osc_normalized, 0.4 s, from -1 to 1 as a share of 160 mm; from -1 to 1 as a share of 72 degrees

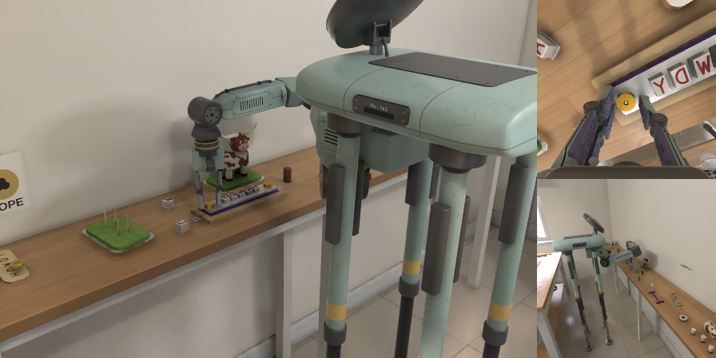R 559 162 909, 0 0 -100, -48 -88 0, 34. Base. Camera -578 923 1554, 70 -60 -40, -65 -76 0

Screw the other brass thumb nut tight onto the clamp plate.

[-0.126, -0.002, 0.490, 0.002, -0.001, 0.000, -0.25, 0.000, 0.000, 0.000]
